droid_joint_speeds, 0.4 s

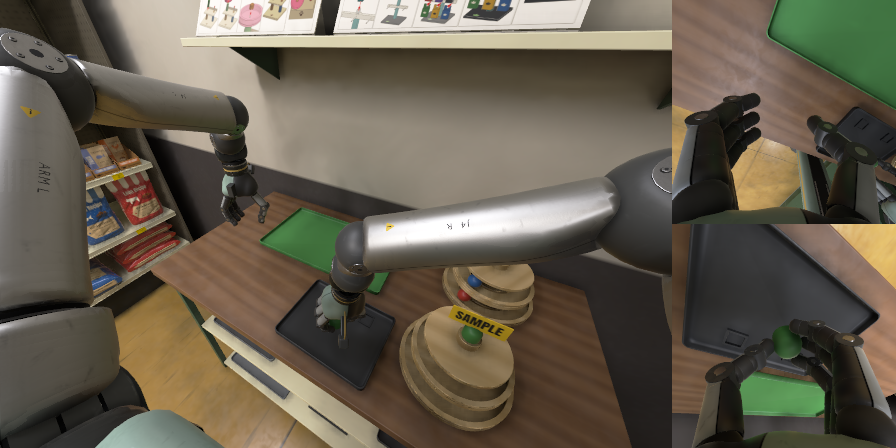R joints 114 -11 -114 98 -51 8 83, 437 172 72, 15 18 -97, -47 88 9, 28, tips 0 -19 143, 23 15 144, 0 26 147, -23 15 144. L joints -38 139 13 79 -59 42 -139, 558 515 194, 1 0 -100, 28 -96 0, 55, tips 0 37 144, 23 -35 146, 0 -36 146, -23 -35 146. Torso joints 644. Base. Camera 134 40 606, 73 33 -60, 41 -91 0

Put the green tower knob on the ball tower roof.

[0.11, 0.29, -0.13, -0.22, 0.01, 0.27, -0.24, 0.89, 0.000, -0.014, 0.005, 0.000, 0.006, 0.004, 0.000, 0.015, 0.006, 0.000, 0.007, 0.004, 0.00, 0.00, 0.00, 0.00, 0.00, 0.00, 0.00, 0.56, 0.000, 0.000, 0.000, 0.000, 0.000, 0.000, 0.000, 0.000, 0.000, 0.000, 0.000, 0.000, 0.002, 0.000, 0.000, 0.000]
